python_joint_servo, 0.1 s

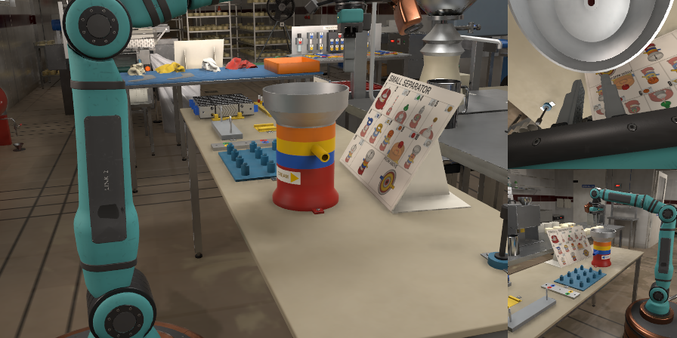R joints 15 -3 85 -3 98 25, 593 -148 318, -3 -4 -100, 64 77 -5, 24. Camera -234 -986 445, 53 79 -30, 83 -56 -3
arm.servo_j([0.254, -0.049, 1.491, -0.047, 1.718, 0.437])
arm.gripper.move(0.024)

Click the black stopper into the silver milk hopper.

arm.servo_j([0.364, -0.019, 1.476, -0.056, 1.697, 0.325])
